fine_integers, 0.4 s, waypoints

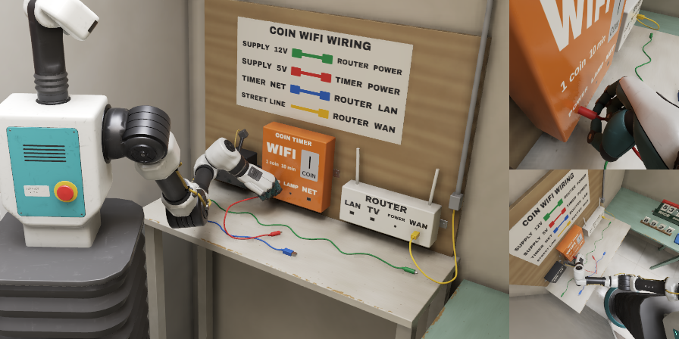R 541 -468 62, 46 -23 -85, -46 -89 0, 0, tips 14 38 104, 19 57 107, 6 45 63, -10 43 56, -22 42 51. Base. Camera -1283 -399 969, 91 -1 -41, 0 -100 2
54136,-46843,6197,28303,-6878,7936,0,1439,3844,10443,1852,5692,10743,621,4480,6278,-990,4260,5614,-2205,4153,5111,0,0,0

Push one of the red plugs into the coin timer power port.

53914,-47036,6154,28368,-6751,7909,0,2123,6316,8698,2476,3149,8796,618,4483,6271,-999,4278,5599,-2167,4130,5103,0,0,0
